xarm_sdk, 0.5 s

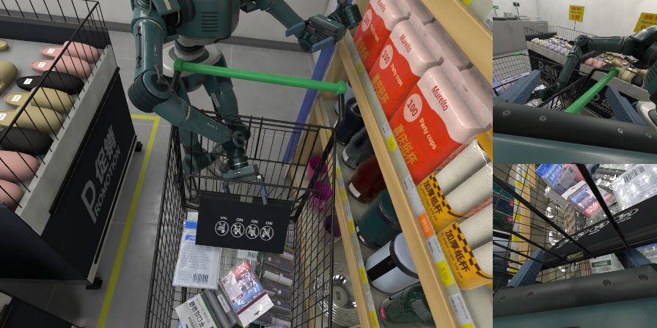R 594 -290 786, 74 -31 -59, -64 -61 -48, 107. L 421 53 1161, -16 -97 -15, -98 18 -12, 110. Camera 855 -695 1601, -37 50 -79, 70 70 12
right.set_servo_cartesian([593.9, -289.8, 786.3, -141.3, -40.4, -73.9])
right.set_gripper_position(831)
left.set_servo_cartesian([421.2, 53.5, 1160.8, -142.5, -78.9, -137.5])
left.set_gripper_position(850)

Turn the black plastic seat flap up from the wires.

right.set_servo_cartesian([611.2, -316.4, 777.3, -134.0, -51.3, -78.9])
right.set_gripper_position(829)
left.set_servo_cartesian([421.3, 53.6, 1160.7, -142.4, -78.9, -137.6])
